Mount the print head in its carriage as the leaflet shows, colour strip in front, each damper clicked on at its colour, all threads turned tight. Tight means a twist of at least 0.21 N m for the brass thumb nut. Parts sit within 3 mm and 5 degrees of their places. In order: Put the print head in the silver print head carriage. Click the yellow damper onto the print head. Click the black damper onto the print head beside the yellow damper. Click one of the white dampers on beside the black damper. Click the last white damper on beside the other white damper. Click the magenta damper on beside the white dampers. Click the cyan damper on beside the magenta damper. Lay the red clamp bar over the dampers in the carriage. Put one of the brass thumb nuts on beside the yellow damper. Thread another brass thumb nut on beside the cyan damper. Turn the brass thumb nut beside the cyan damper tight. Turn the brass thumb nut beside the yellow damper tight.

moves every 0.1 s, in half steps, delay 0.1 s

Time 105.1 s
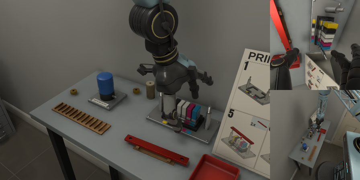C535 R532609379532594509552474581141t500417679i530598675m500581681r470598675e487430373

Rt500491497m500509497
Rt500495498
Rt500497499m500504499
R493502496t500502500i500495501m500496500r500495501
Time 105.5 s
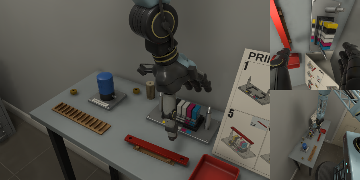C535 R532609379532594509552474581152t500408676i530591678m500589678r470591678e487430373

R480508488500498500500t500507500i500492500m500492500r500492500
R466516479501498496500t500510500i500490500m500489500r500490500
R456520472500496492500t500510500i500490500m500490500r500490500
R445526466498496493500t500509500i500490500m500490500r500490500
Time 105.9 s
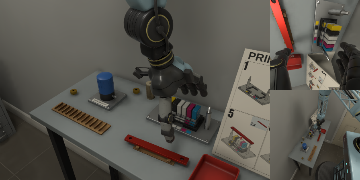C535 R527611375534594510551473582140t500416676i530581678m500580678r470581678e488432374

R440530463496494499500t500508500i500490500m500490500r500490500
R444528462495494511500t500507500i500489500m500489500r500489500
R456524470495496528500t500507499i500489500m500489500r500489500
R469522477494496538500t500507499i500489500m500489500r500489500
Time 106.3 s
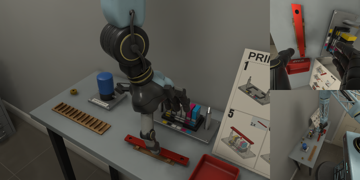C535 R514618367527596508549479585115t500427677i530566678m500565678r470566678e491436371

R480518482494496538500t500507499i500489500m500489500r500489500
R485518486496498532500t500508500i500489500m500489500r500489500
R488518491498500522500t500509500i500489500m500488500r500489500
R491516494501500513500t500510500i500488500m500488500r500489500
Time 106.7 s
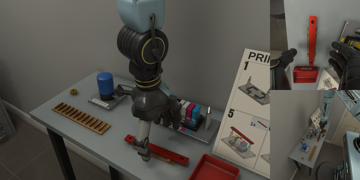C535 R510621364507600505550493586096t500434676i530554678m500553678r470554678e495437357

Rt500511500i500488500m500488500r500488500
R501502498499500502500t500511500i500488500m500489500r500488500
R500500500t500510500i500489500m500495500r500489500
Rt500510500i500495500m500495500r500495500
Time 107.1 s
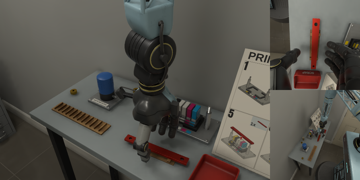C535 R509623364503600504550495586071t500446676i530540678m500539678r470540678e496439355

Rt500511500i500496500m500496500r500496500
Rt500511500
Rt500501500m500499500r500499500
Rt500506499i500495499m500495499r500495499
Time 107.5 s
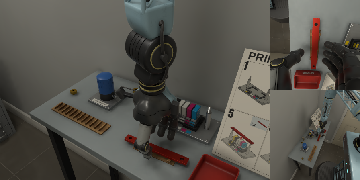C535 R509623364503600504550495586055t500457676i530535678m500535678r470536678e496439355

R500502500t500502500i500498500m500498500r500498500
R498516501501500502500t500506500i500495500m500495500r500495500
R498532501t500507500i500493500m500493500r500493500
R499532502501500502500t500510500i500490500m500490500r500490500
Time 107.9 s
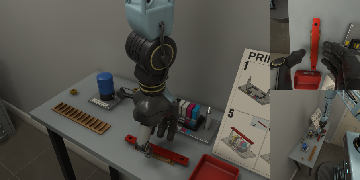C535 R509627364501600505551495586045t500462676i530529678m500530678r470530678e497442354

R499524502t500511500i500489500m500489500r500489500
R498512499t500512500i500489500m500489500r500489500
Rt500512500i500495500m500493500r500490500
Rt500512500i500495500m500495500r500495500
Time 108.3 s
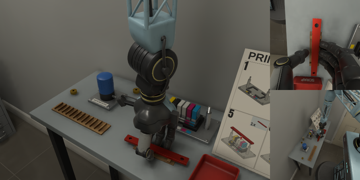C535 R508630364501600505551495586023t500473676i530518678m500519678r470519678e498445353

Rt500502499i500499499m500499499r500499499
Rt500509495i500493497m500494497r500494497
Rt500518491i500488495m500489495r500488495
Rt500523489i500487495m500487495r500487495
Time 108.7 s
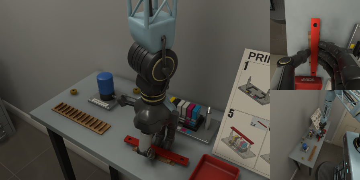C535 R509630364501600505551495586018t500476676i530517677m500517677r470517678e498445353

hold
Rt500522491r500487495
hold
hold
R503480505501500496500
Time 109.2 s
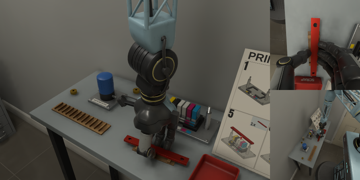C535 R509630364501600505551495586016t500477675i530516677m500517677r470517678e498445353

R507460512502500492500
R516450527502502478500e476456560
R523452539504504462500e469462593
R533450548506506454500e465470598
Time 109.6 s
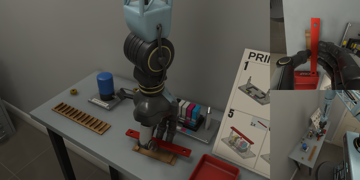C535 R511622368513599507550487585016t500477675i530516677m500517677r470517678e493437363

R539448554508508456500e466478588
R545450556505508481500e472468550
R548456559501506511500e481456503
R549460555499504529500
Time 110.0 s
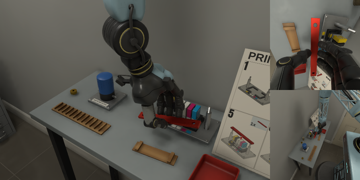C535 R522610381530595510552475581016t500477675i530516677m500517677r470517678e487429373

R542466544495502534500
R537472541493502535500
R533482538494502529500
R529496531497502520500
